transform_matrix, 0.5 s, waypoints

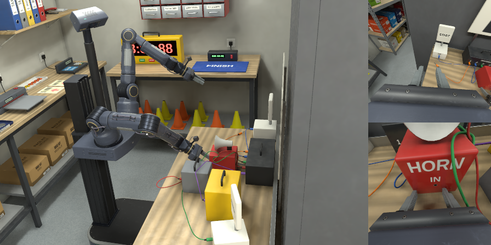R 622 -69 827, 81 0 -59, 1 -100 0, 64. L 506 363 1147, 81 14 -57, 17 -99 0, 32. Base. Camera 1005 -1769 1957, -26 86 -45, 97 25 -8
right matrix: 0.586 0.006 0.810 0.622 0.004 -1.000 0.005 -0.069 0.810 0.001 -0.586 0.827; gripper: 0.064
left matrix: 0.561 0.172 0.809 0.506 0.102 -0.985 0.139 0.363 0.821 0.005 -0.571 1.147; gripper: 0.032
base: 0.000 0.000 0.000

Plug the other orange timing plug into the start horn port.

right matrix: 0.575 0.009 0.818 0.632 0.007 -1.000 0.007 -0.070 0.818 0.002 -0.575 0.829
left matrix: 0.562 0.172 0.809 0.507 0.102 -0.985 0.139 0.363 0.821 0.005 -0.571 1.147
